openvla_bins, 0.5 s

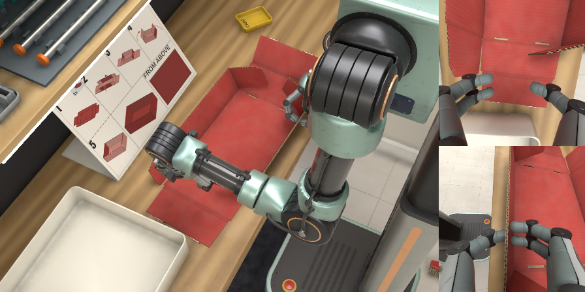R 204 -61 1422, -43 84 34, -86 -49 12, 0, tips 0 -10 129, 12 5 130, -12 5 130. L -74 82 1285, 13 36 92, 88 39 -28, 52, tips 0 35 133, 12 -34 134, -12 -34 133. Base. Camera 1202, -5 -56 -82

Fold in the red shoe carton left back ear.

128 128 128 128 128 128 0 128 128 128 128 128 128 128 128 128 72 102 159 120 131 128 107 128 128 128 128 128 128 128 128 128 128 128 128
